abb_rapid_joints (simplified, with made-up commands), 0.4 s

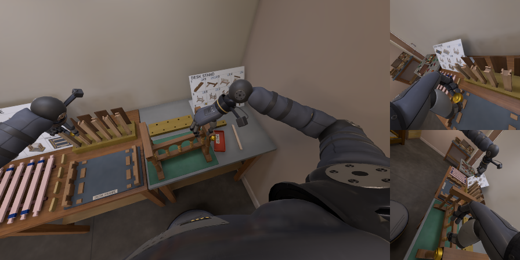R joints 38 56 -46 119 86 -67 -31, 418 -152 323, -1 4 -100, 19 98 4, 26, tips 15 26 125, 24 68 125, 6 68 125, -10 40 66, -22 39 60. L joints 61 52 -68 94 35 -91 90, 597 369 315, 1 2 -100, -62 -79 -2, 19, tips 14 -26 124, 24 -60 125, 6 -61 125, -10 -42 56, -22 -42 51. Torso joints 912. Base. Head -18 55. Camera 119 -22 809, 55 -17 -82, -30 -95 0
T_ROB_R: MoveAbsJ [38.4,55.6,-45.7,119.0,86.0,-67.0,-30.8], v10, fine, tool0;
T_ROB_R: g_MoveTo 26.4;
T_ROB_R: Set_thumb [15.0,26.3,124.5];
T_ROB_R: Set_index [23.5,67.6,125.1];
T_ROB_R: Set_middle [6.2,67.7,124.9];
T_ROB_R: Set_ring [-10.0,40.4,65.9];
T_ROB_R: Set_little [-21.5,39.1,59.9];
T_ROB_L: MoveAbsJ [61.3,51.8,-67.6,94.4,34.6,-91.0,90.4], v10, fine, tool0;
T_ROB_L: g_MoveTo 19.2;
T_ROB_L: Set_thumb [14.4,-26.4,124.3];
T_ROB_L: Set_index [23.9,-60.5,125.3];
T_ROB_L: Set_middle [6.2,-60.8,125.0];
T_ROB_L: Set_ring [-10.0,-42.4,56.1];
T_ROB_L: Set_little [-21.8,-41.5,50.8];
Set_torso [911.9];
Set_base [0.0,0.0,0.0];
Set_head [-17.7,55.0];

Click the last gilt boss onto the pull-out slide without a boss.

T_ROB_R: MoveAbsJ [33.8,61.5,-42.8,119.8,79.0,-59.3,-17.4], v150, fine, tool0;
T_ROB_R: g_MoveTo 26.5;
T_ROB_R: Set_thumb [15.1,25.6,123.8];
T_ROB_R: Set_index [23.6,66.9,125.6];
T_ROB_R: Set_middle [6.2,67.7,124.8];
T_ROB_R: Set_little [-21.0,38.8,59.5];
T_ROB_L: g_MoveTo 4.4;
T_ROB_L: Set_thumb [16.5,-42.3,120.2];
T_ROB_L: Set_index [21.9,-51.5,122.3];
T_ROB_L: Set_middle [5.6,-53.9,122.1];
T_ROB_L: Set_ring [-10.5,-41.9,56.7];
T_ROB_L: Set_little [-21.1,-40.7,51.4];
Set_base [-0.1,0.0,0.0];
Set_head [-17.5,55.0];
